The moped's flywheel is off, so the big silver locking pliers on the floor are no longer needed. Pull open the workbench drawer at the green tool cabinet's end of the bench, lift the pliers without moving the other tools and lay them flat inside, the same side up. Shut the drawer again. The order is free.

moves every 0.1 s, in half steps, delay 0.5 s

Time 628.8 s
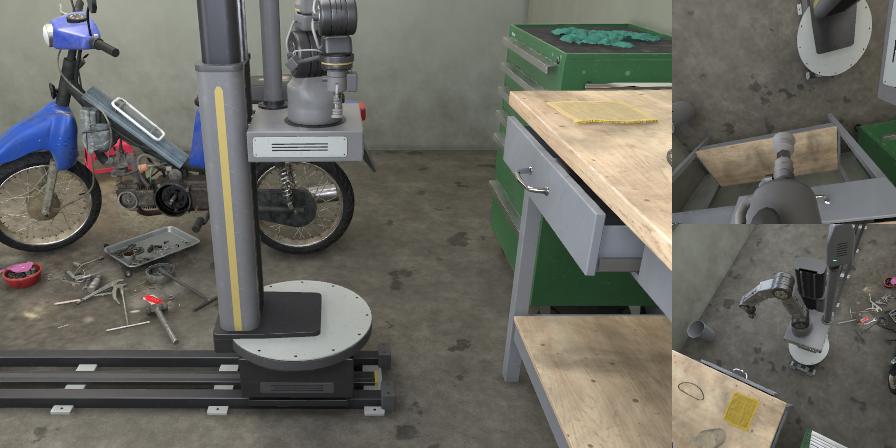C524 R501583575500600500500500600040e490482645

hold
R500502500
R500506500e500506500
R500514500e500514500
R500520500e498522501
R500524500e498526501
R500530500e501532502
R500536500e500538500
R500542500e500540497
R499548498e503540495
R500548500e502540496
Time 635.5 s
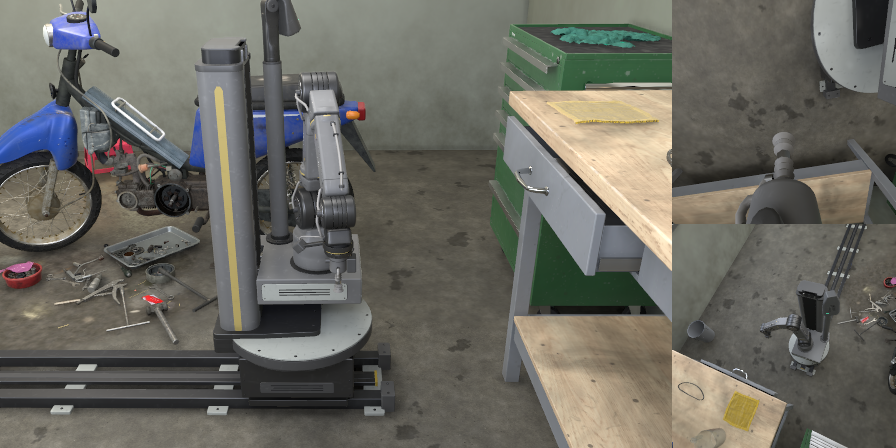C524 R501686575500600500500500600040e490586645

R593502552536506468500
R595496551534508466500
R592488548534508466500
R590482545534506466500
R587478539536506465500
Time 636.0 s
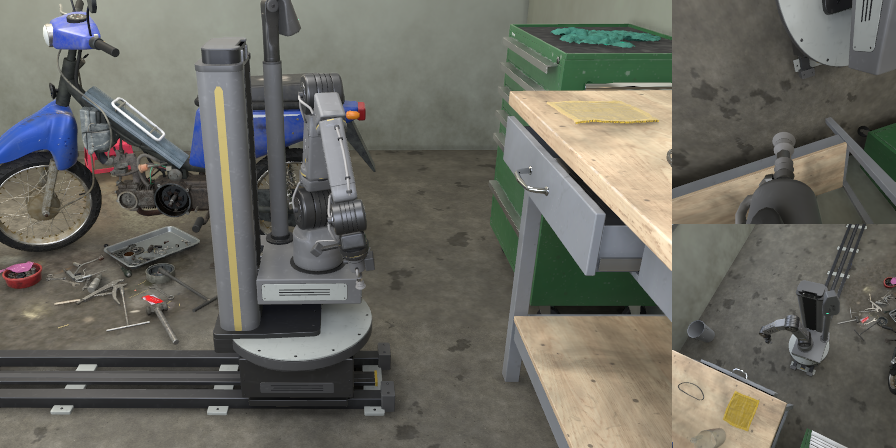C524 R517688584518597518502481598040e491586643

R585472536537508466500
R581466531536508468500
R577462527534508466500
R573458522534508466500
R568456516534506466500
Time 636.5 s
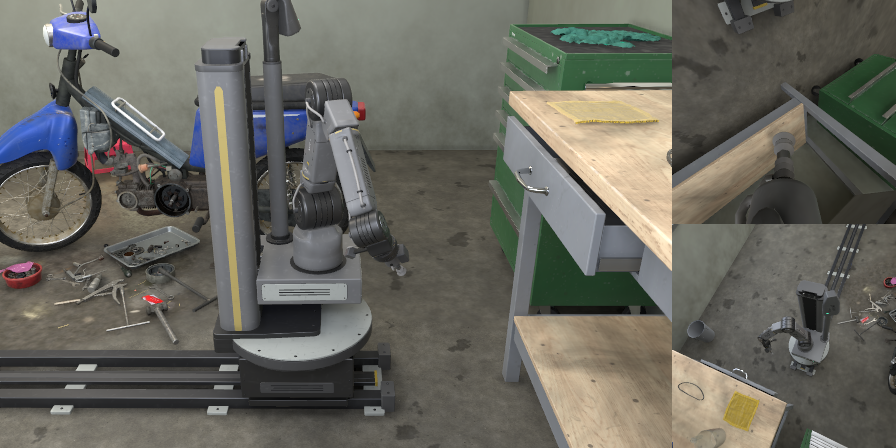C524 R542685598547576545497450587040e496588636

R564452511534506466500
R559450505536508468500
R555448501536508468500
R552446493534508466500e509520464
R548446489534508466500
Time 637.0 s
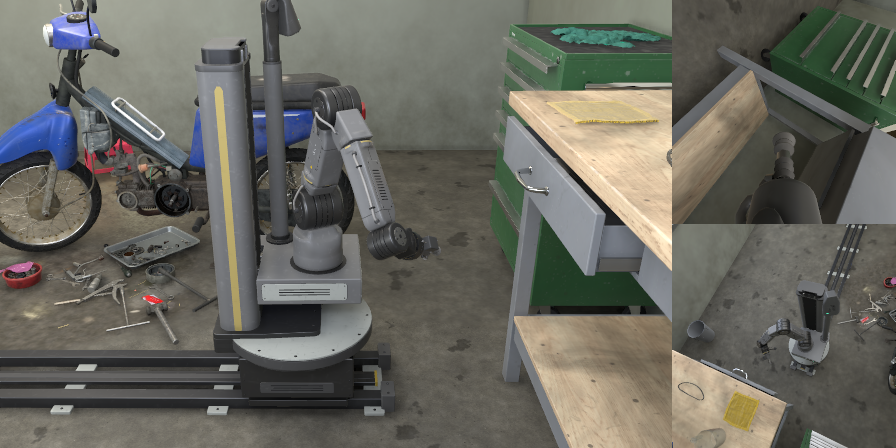C524 R564675605569539561483427566040e500591628

R544446484536506468500
R540446479536506468500
R535446473534508466500
R532446470534508466500
R529450466536508468500
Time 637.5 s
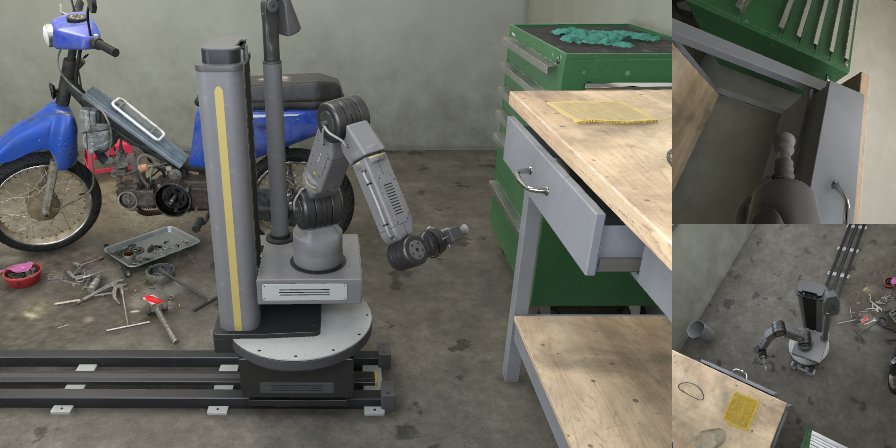C524 R580660606579494561461417541040e504596620

R525452461536508468500
R524456457536506468500e501536457
R521460454534506469500e488546445
R517464449534508469500e484552440
R513468447533508467500e485560442
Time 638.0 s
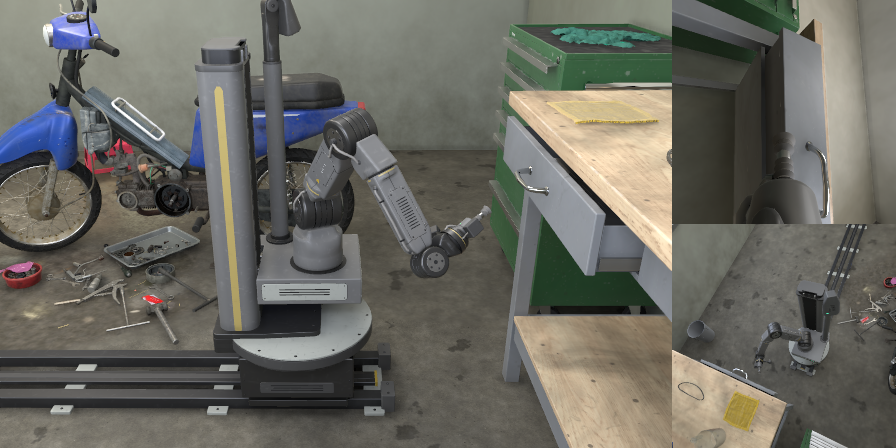C524 R591645599573451547438424517040e508603611

R512474449532508470500e487566443
R510480453529506473500e489566449
R505486462523504478500e496554464
R502494475515504487500e498536478
R501496489508502494500
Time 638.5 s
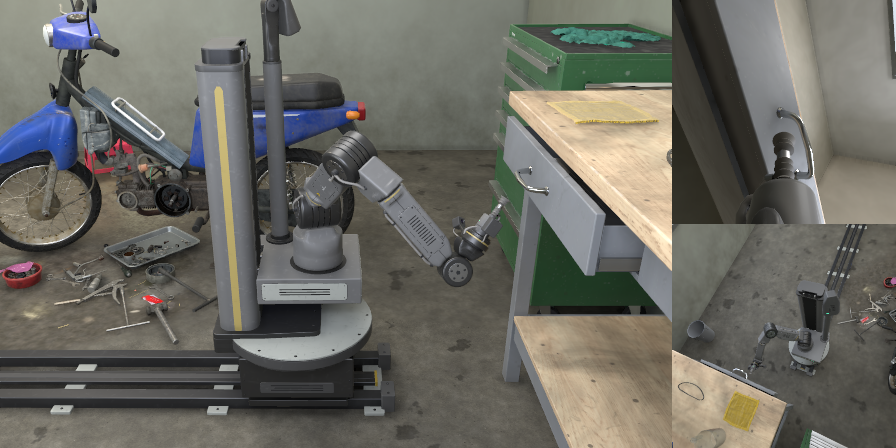C524 R596633586555419521417444499040e508614598

hold
hold
hold
R513490500
R526480499
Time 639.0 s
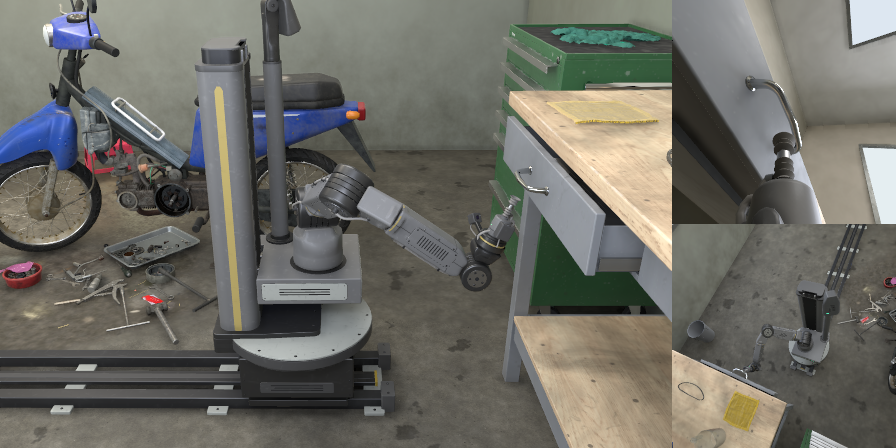C524 R598629575538407499408462493040e506629587

R528474500
R526474499
R518472500
R508470501
R503468500
R502468499
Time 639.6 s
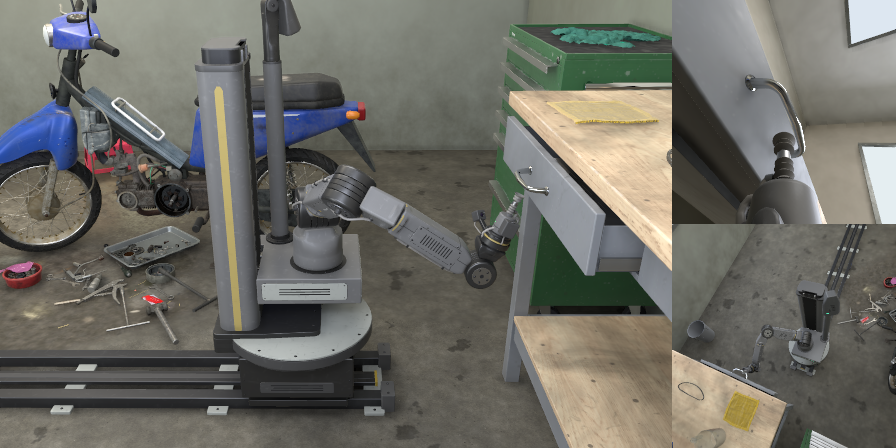C524 R601627575537407499407463493040e508629587

R500470500
R500474500
R500484500
hold
hold
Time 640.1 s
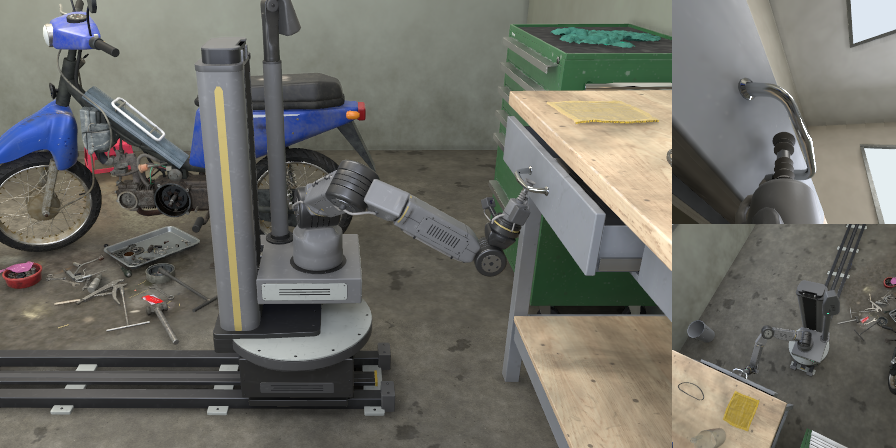C524 R605618575537407499407463493040e509627589

hold
B493500500
B482500500
B469501500
B458501500
B450500500
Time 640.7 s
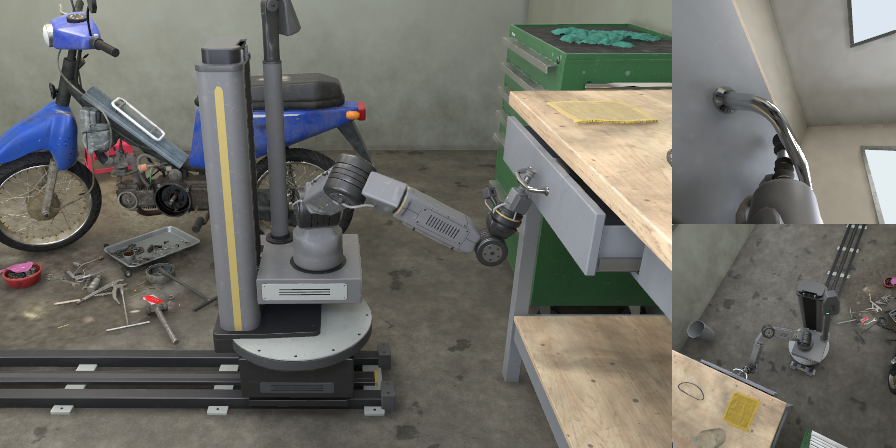C524 R605613575537407499407463493040e508624590

B443501500
B439502501
B438501501
B440501500
B443501500
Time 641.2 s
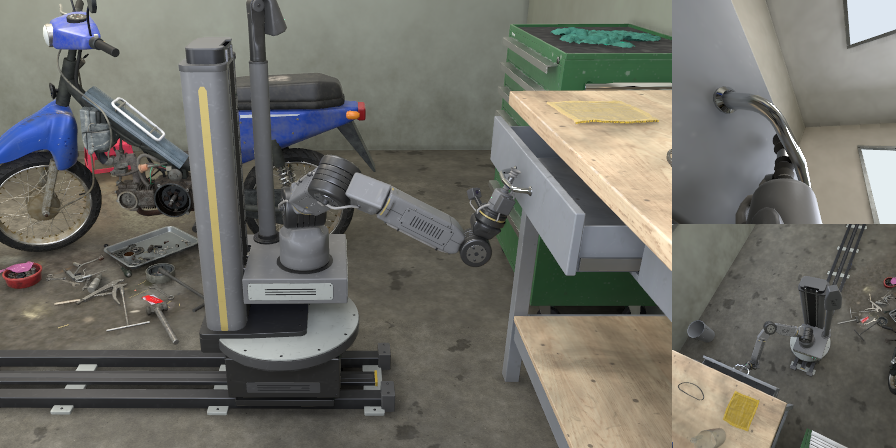C524 R594613576537407499407463493040e496625590

B449501501
B458501501
B469500500
B481501500
hold
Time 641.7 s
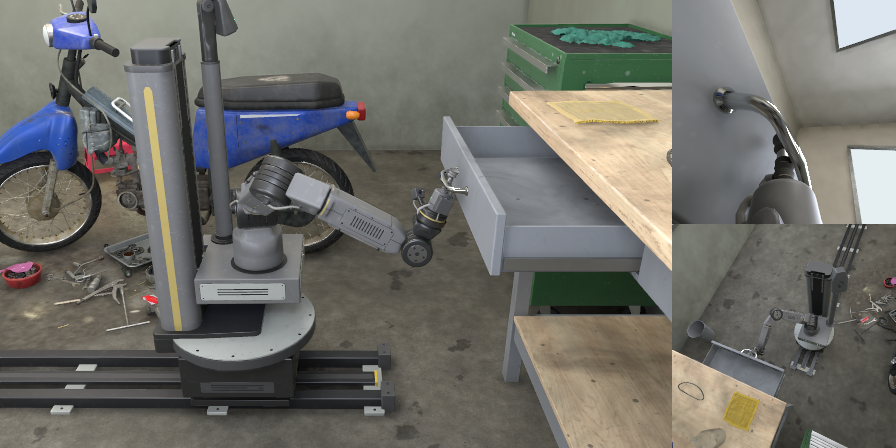C524 R560613576537407499407463493040e463625591

hold
hold
hold
hold
R502518499
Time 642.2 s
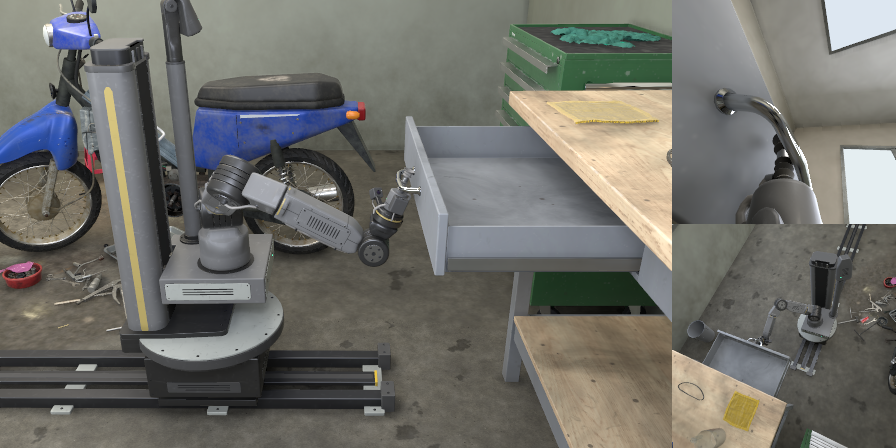C524 R539613577537407499407463492040e441625591

R503536497
R500546497
R493552498
R480564498
R467570501e485534479
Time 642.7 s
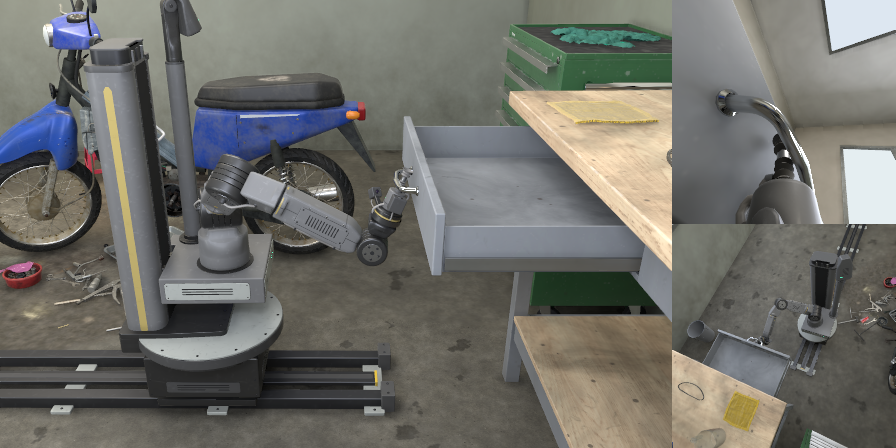C524 R539613577537407499407463492040e441624592

R467558501e475540474
R476540499e477540475
R487522500
hold
hold
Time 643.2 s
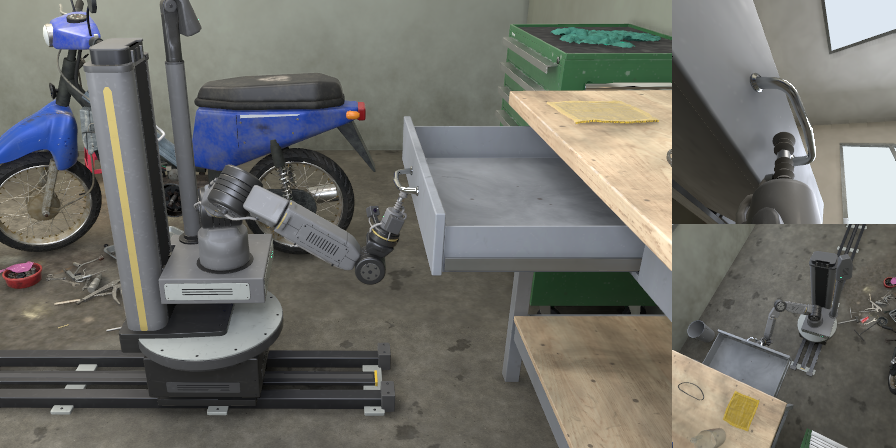C524 R537627577537407499408463492040e443630588

hold
hold
hold
B499500502
B496500507
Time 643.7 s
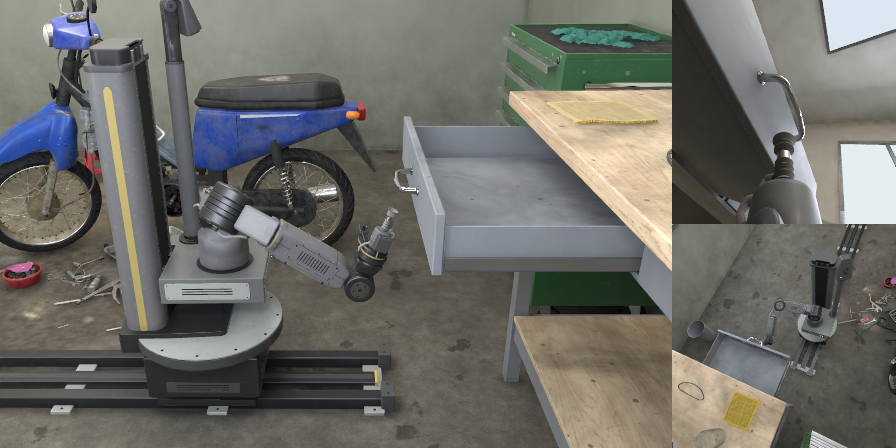C524 R531636577537407499408463493040e438638584

B491500515
B485500523
B479501530
B473502537
B468503544
B464504550
B459506556
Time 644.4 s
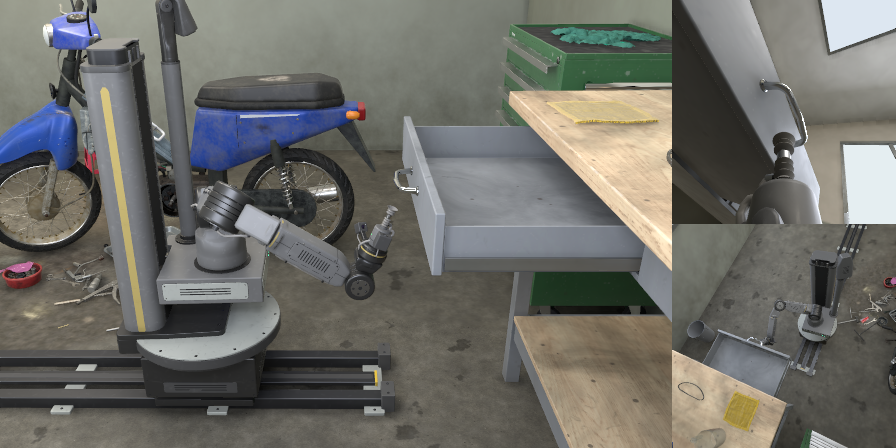C524 R531636581537407501408463490040e438638585

B454510562
B450513567
B447515570
B444520574
B443525577
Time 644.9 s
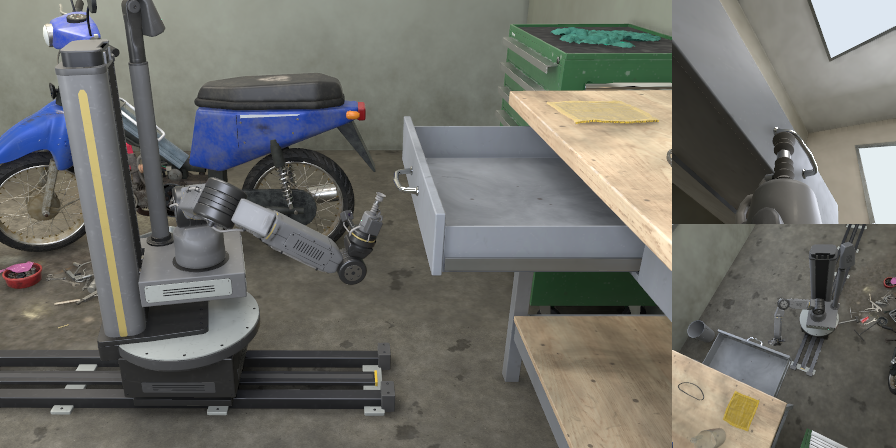C524 R525636603537407507411463474040e433638591

B442529579
B443533580
B444537580
B446541581
B450543580
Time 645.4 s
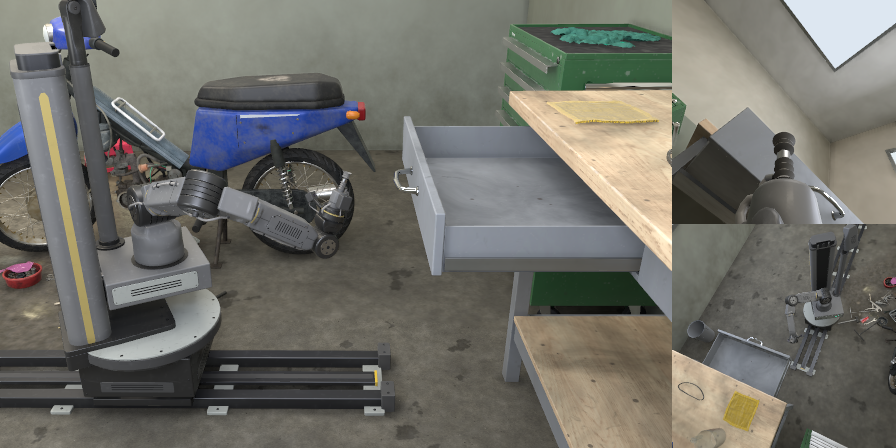C524 R504636644534407516421463451040e420638606

B455545578
R502500499 B460546575
B464545572
B469544568
B474542564
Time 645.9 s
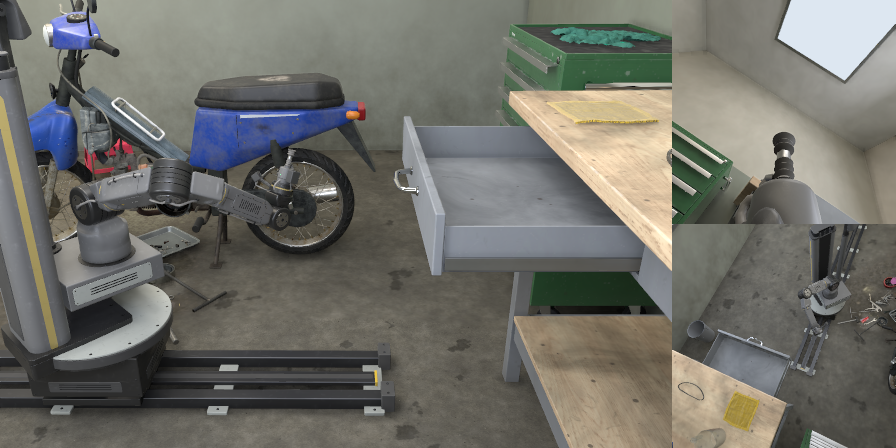C524 R464636692527407526440463429040e396638629

B478539559
B483535553
B487531548
B490526541
B492522534
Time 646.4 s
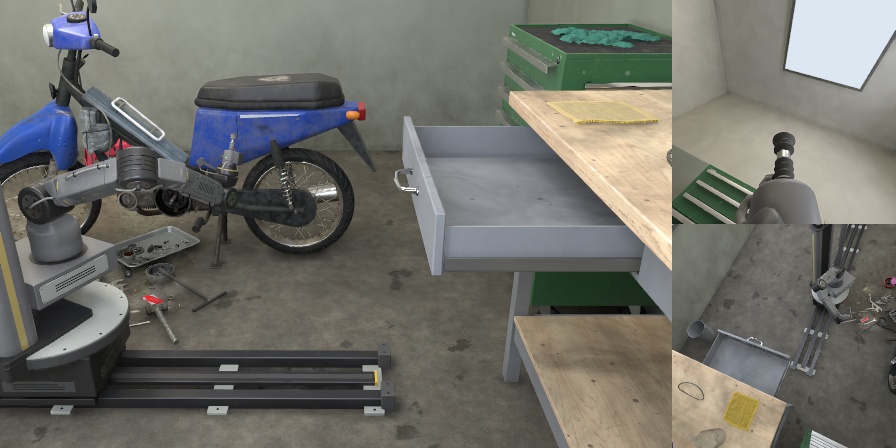C524 R417636733518407532462463415040e369638652

B494517526
B497513519
B499508511
hold
hold
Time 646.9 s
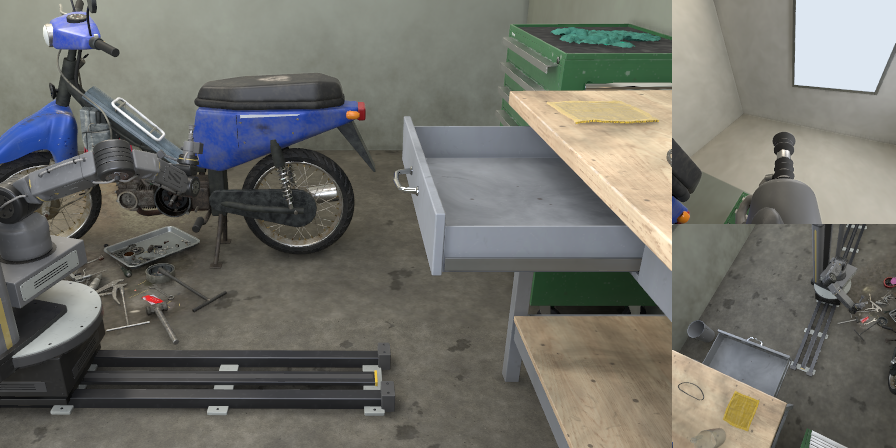C524 R382636757512407535479463410040e348638669

hold
hold
hold
R498502504
R492508515496494498500
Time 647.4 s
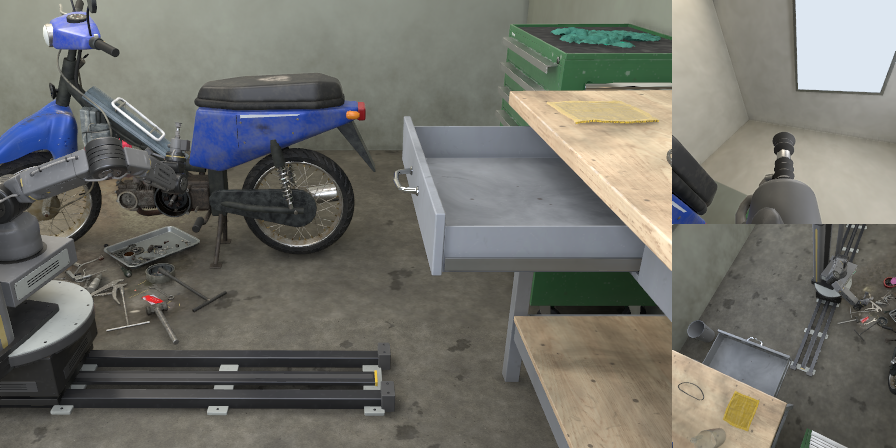C524 R372636763510407536484463409040e341638675

R480518532490486498500
R464532554485476497500
R447546573478466495500
R430562590471460493500
R410580601465452493500e500520562
R388598606457446492500e497524568
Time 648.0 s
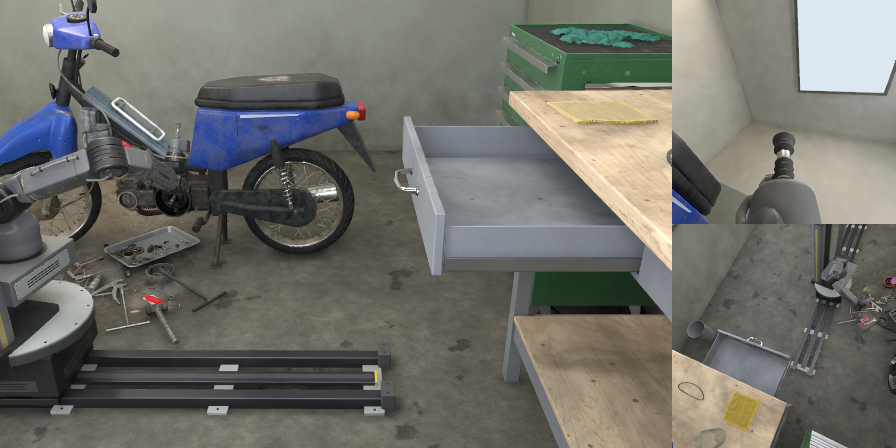C524 R370638765508408539486461409040e341638676

R367616606449442488500e489520580
R351634599442438483500e481520589
R336654585438434479500e473526596
R324674564431434474500e463526602
R322688540428438467500e451524604
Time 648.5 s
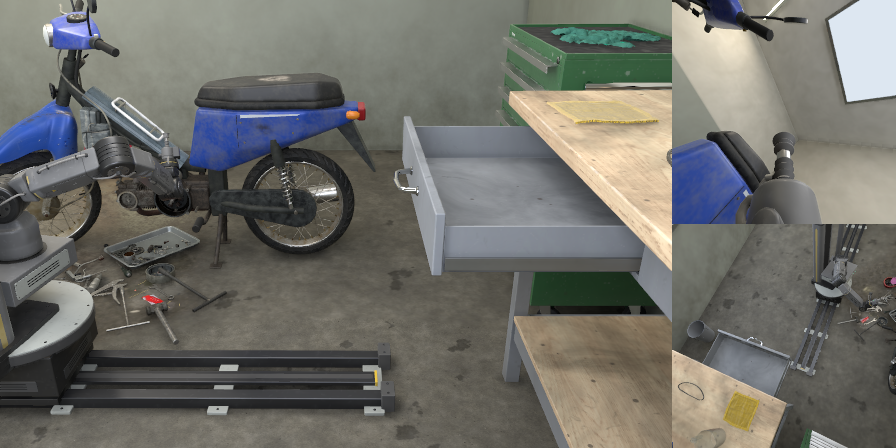C524 R351655789484422560516438423040e341641689

R331694513427442459500e441526601
R346700488429444453500e432528596
R370698466435448445500e421526592
R395690452442454437500e408522590
R424676446449458430500e405524580
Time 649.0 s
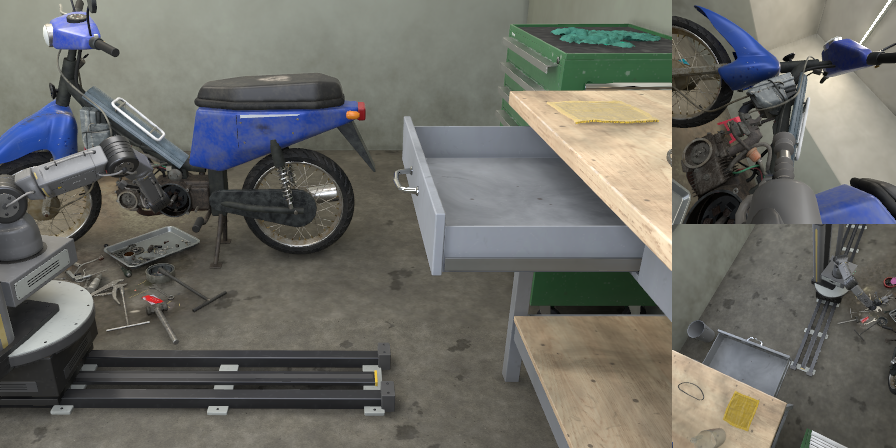C524 R306698812432471567529405488040e335649714

R452658449461462428500e400522568
R475636458474464428500e398524559
R493614472482466429500e396520548
R503592487493470433500e398522541
R507572502502472441500e405520530
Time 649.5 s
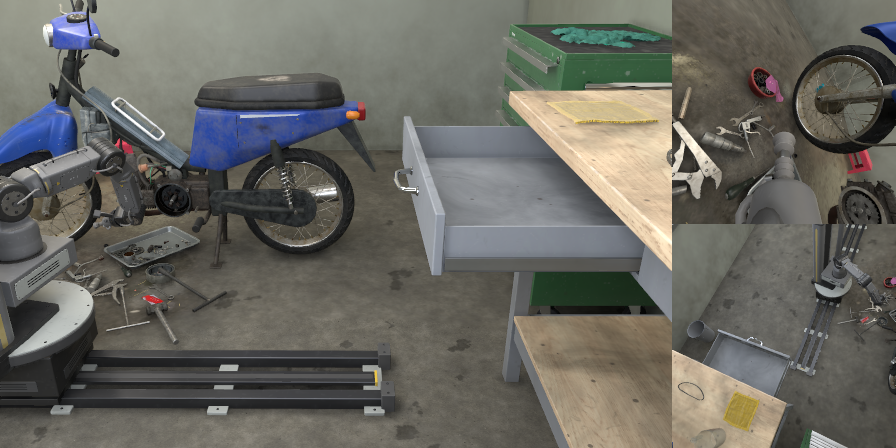C524 R269752805413545522470418549040e315658741

R505556512509472448500e413518521
R502538522512474456500e421514514
R498526525515478464500
R493516526514480473500e441510505
R494510524512484480500e454508502
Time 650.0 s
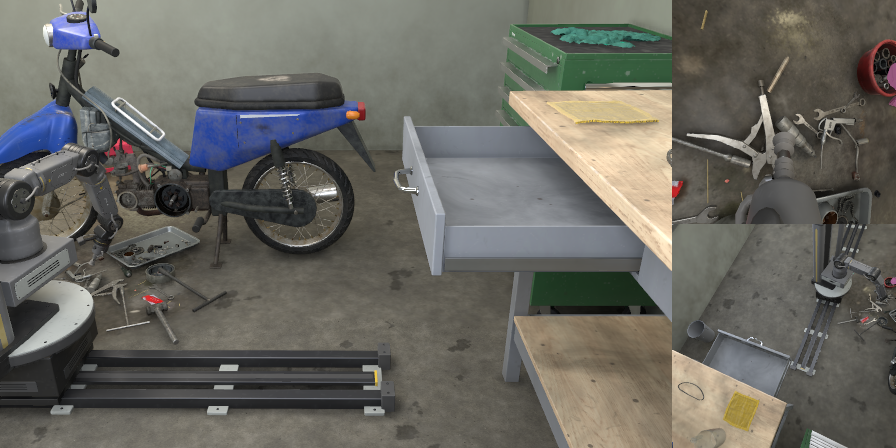C524 R265785797459591489415466541040e287665756

R496506517510488487500e472504500
R495504509506494492500e486506502
R497502503502498496500
hold
hold
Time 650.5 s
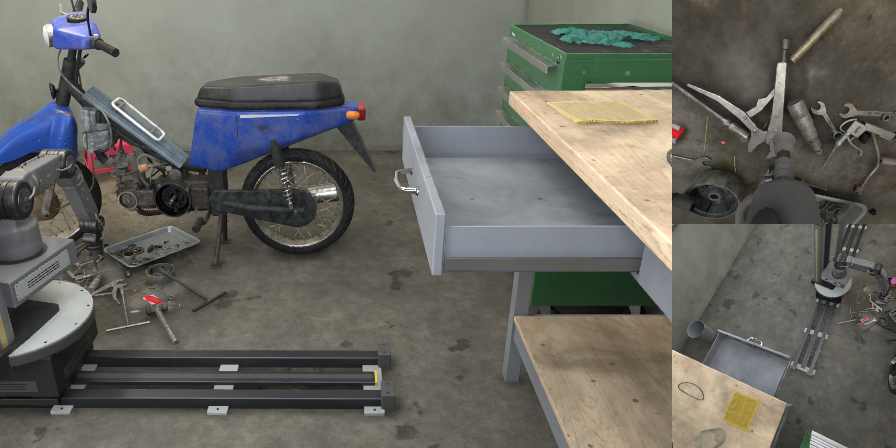C524 R264794803494600496402495518040e267670760

R500500500
hold
R509512505
R522526510500498500500
R531542516
R533552517501498502500
R524550514
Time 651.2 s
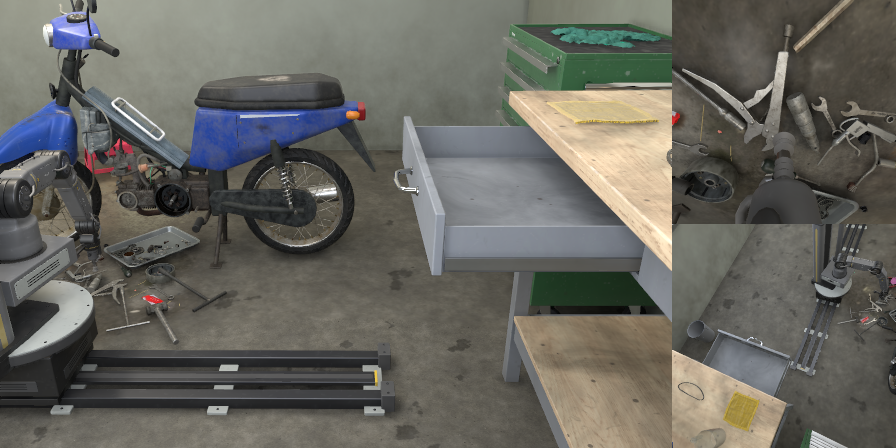C524 R264795805500600500401500514040e262671760

R511540507502498499500
R504524502
hold
hold
R500500500500500500460
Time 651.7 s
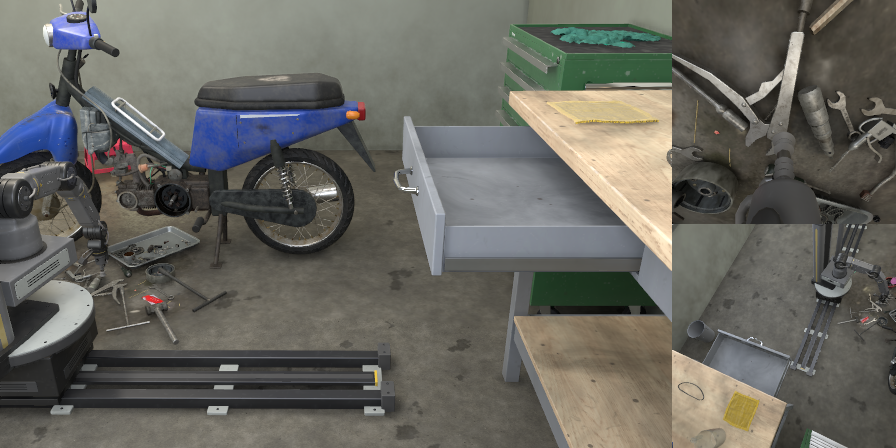C524 R270804808500600500401500513040e267682758

R500504500
R500508500
R499510498
R500512497
R500512500
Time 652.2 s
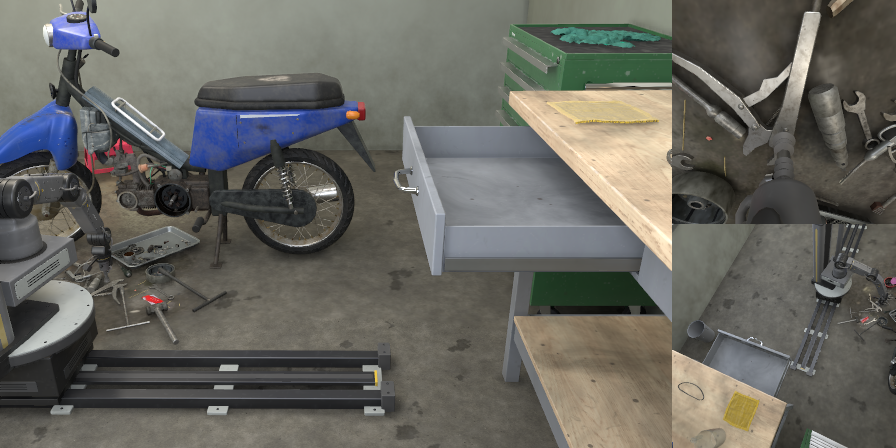C524 R271809809500600500401500512040e267690756

R500510500
R500510500
R500510500
R500512500
R500512500
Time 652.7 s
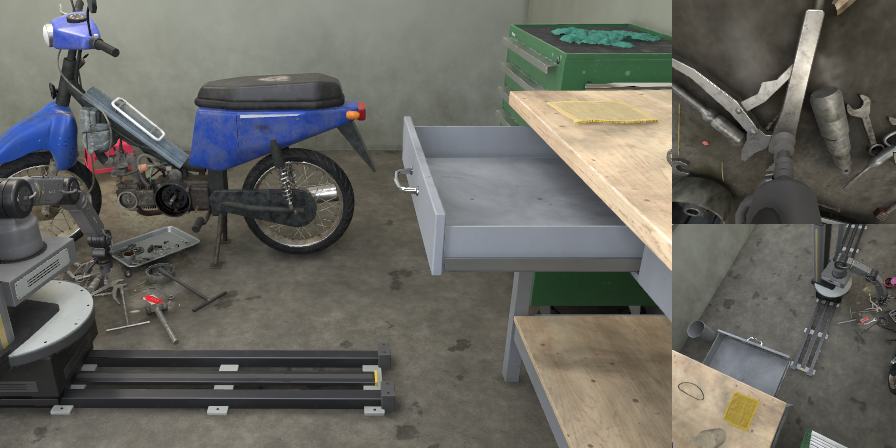C524 R271812809500600500401500512000e267693756

R500510500
R500500500
hold
hold
hold
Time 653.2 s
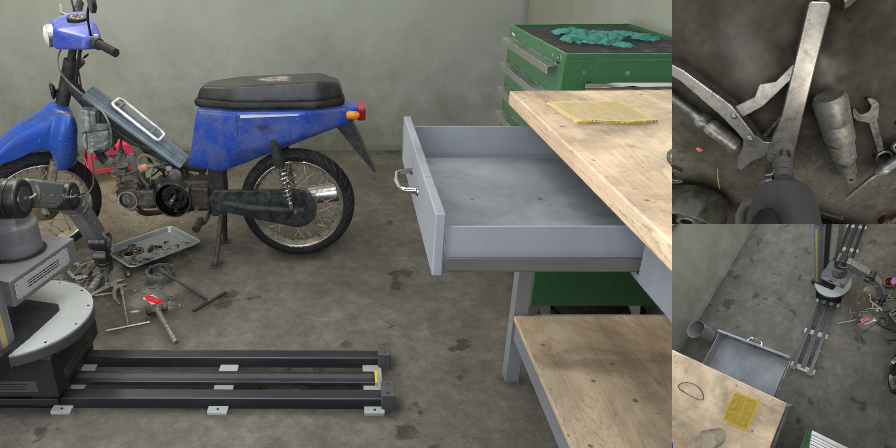C524 R271815809500600500401500512000e267697754

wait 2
R501496502
R501486502e500486500
R501468502e500470500
R500454500e501454502
R500444500e501440507
R500448500e499446506
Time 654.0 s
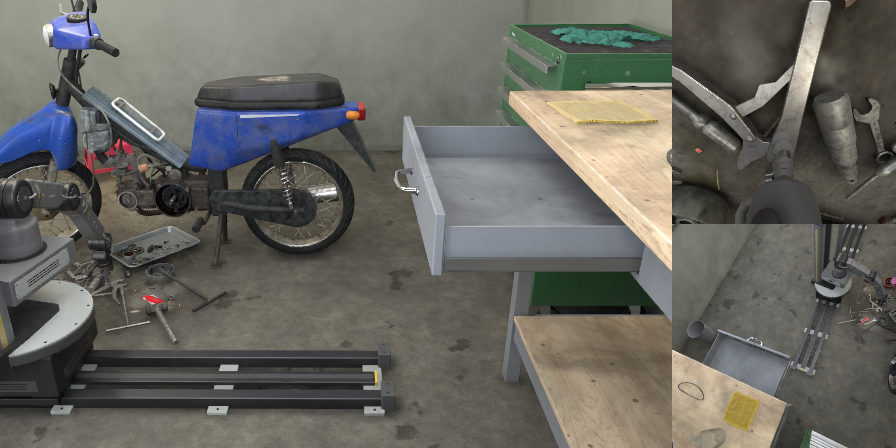C524 R271815809500600500401500512000e267697754

R500454500e498456501
R500456500e500456500
R500456500e500456500
R500466500e499470496
R500480500e498488494
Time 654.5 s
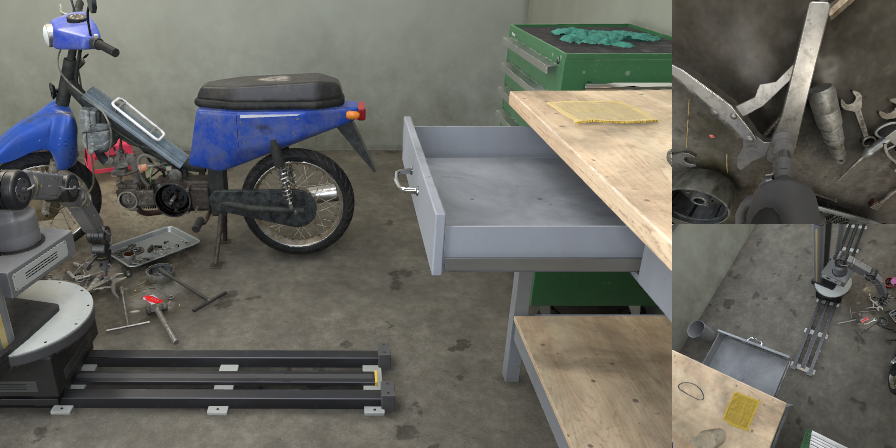C524 R271806809500600501401500512000e268687755

R500494500e499502498
hold
hold
hold
R503478497500504500500
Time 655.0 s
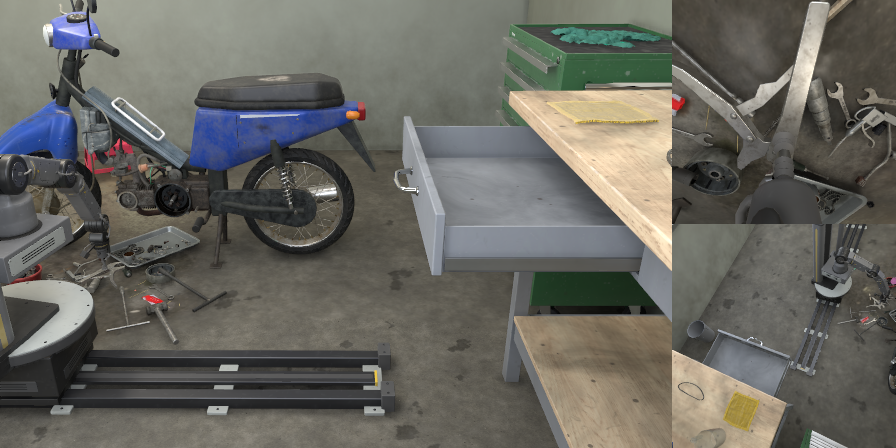C524 R271794809500600501401500512000e268676755

R506458495500506500500
R510438494497508500500
R514424491497510500500
R516408492500512500500
R519400489498516501500
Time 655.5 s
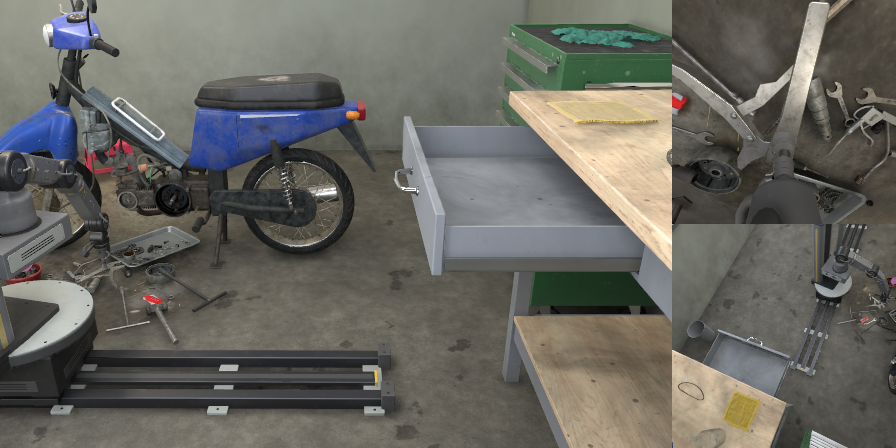C524 R271794809500600500401500512000e268677754

R521396485497516500500
R524396485499516498500
R526396484497518500500
R527396483497518500500
R529398481500518500500
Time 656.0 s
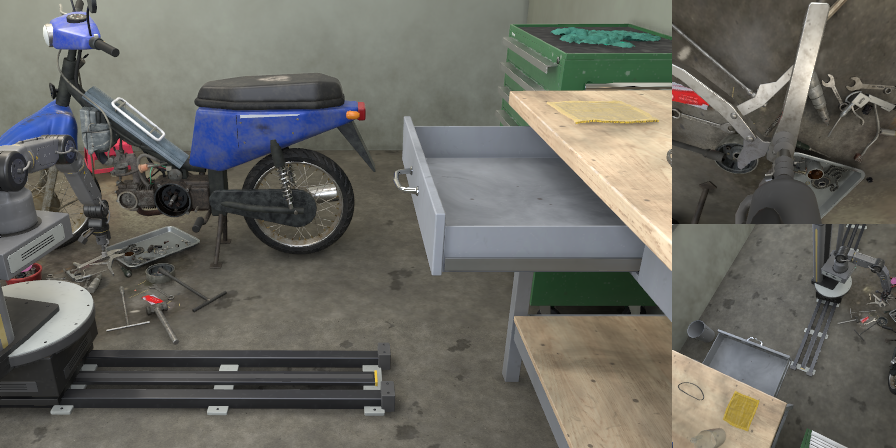C524 R275777807500600501402500521000e269654759

R531398481500520500500
R535400479497520500500
R536400478497520500500
R536402478498520501500
R538402476498520501500
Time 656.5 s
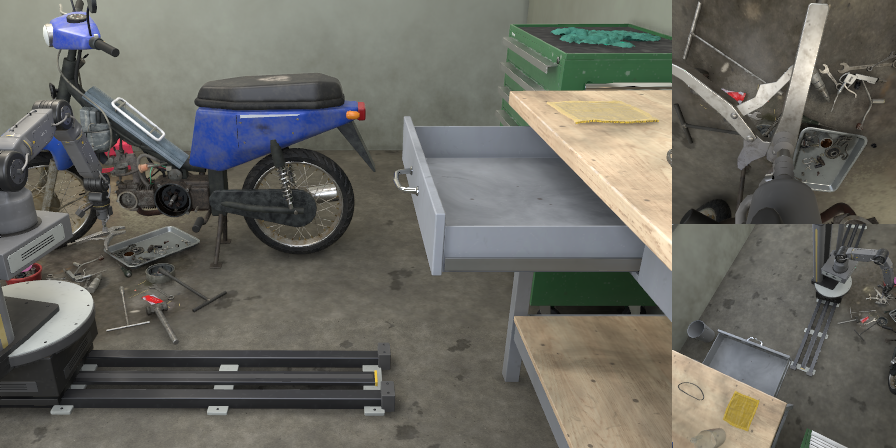C524 R281749802500600500407500537000e272625756

R539404475499522498500
R539404475499522498500
R539404475498520501500
R542404475498520501500
R542404475498522501500
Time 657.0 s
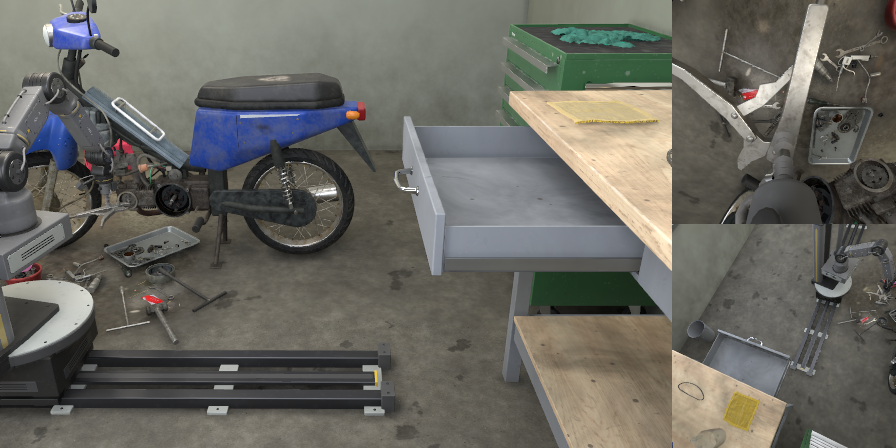C524 R291721796500600501416500554000e275602746

R539404475500522500500
R539404475499522498500
R539404475497522500500
R540406477498520501500
R542406475500520500500
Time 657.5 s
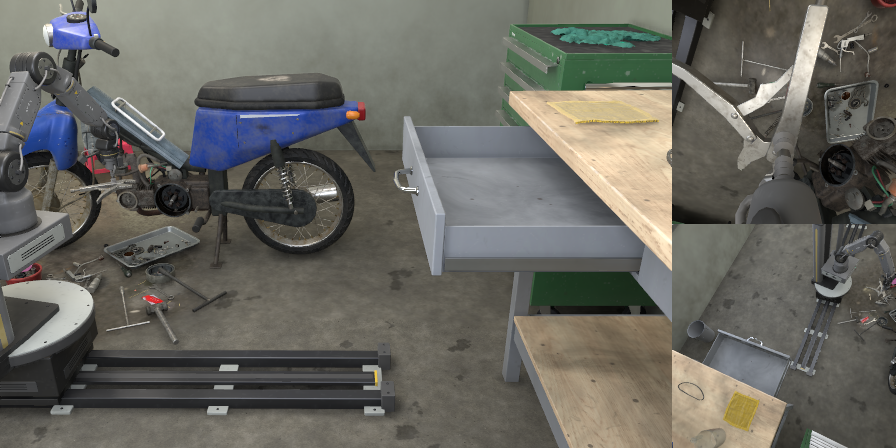C524 R302695789500600500428500570000e275585731

R542404475500522500500
R539404475498522501500
R539404475497522500500
R541404474499522498500
R539404475500520500500
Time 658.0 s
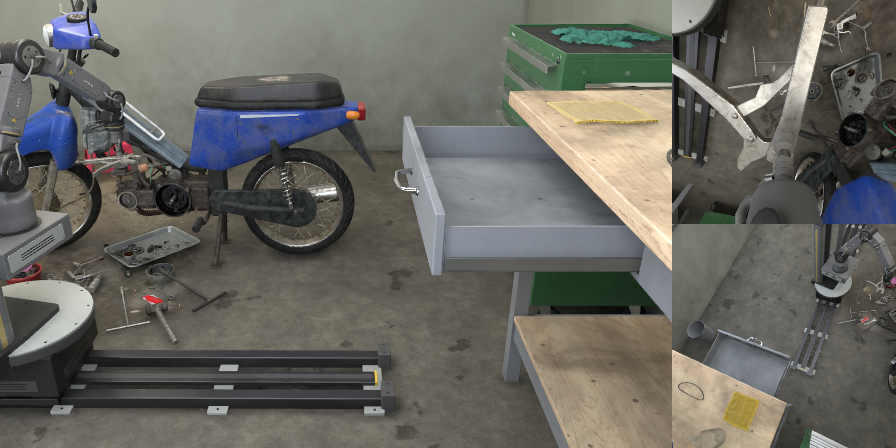C524 R313669782500600500445500583000e275575717

R540406477500520500500
R540406477500522500500
R541406474500522500500
R539406475498520501500
R539406475498520501500
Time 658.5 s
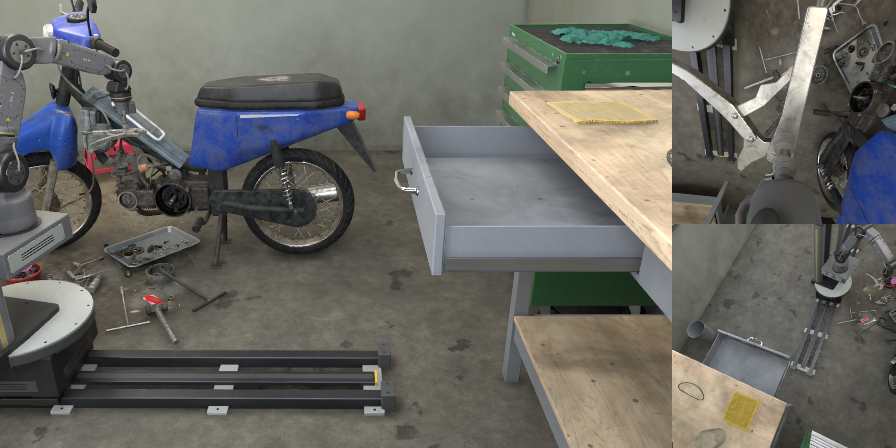C524 R324642775501600500464500593000e274570707

R539408475500522500500
R538410476500520500500
R533420477500518500500
R527434483500516500500
R521450488500512500500
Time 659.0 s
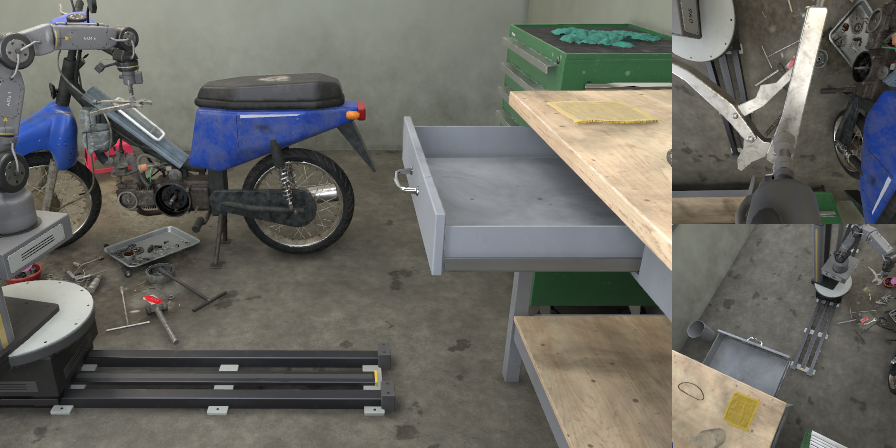C524 R336616768500600500483500599000e276569703

R514466491498506501500
R506482495498502501500
hold
hold
hold
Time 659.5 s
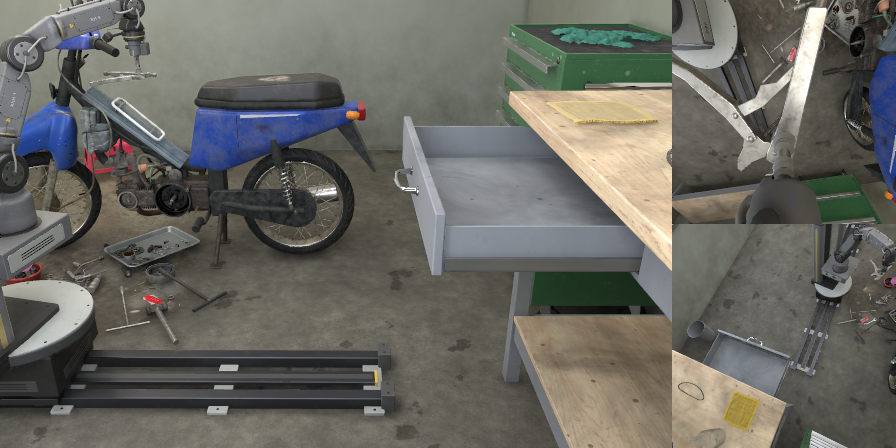C524 R345593761501600500502500600000e282571707

hold
B500499499
B500496496
R500498497 B502492492
B503489488
B504484483
B506480479
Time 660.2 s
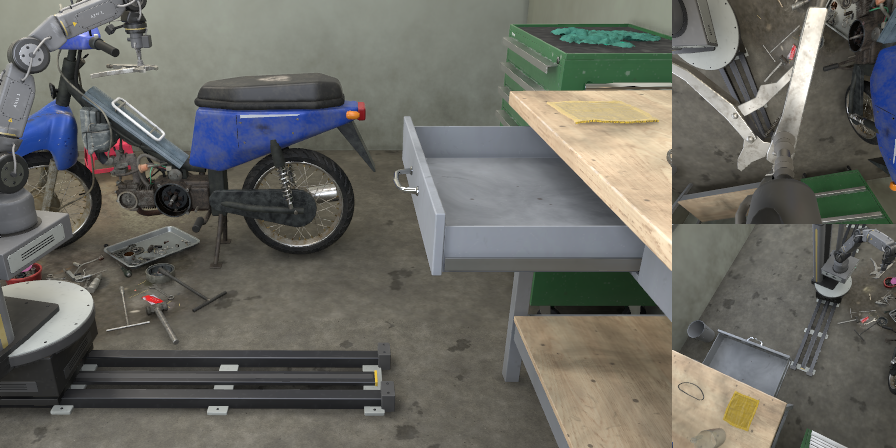C524 R347589760501600500505500600000e285573709

B506476475
B508473472
B511469468
B512465464
B514461461
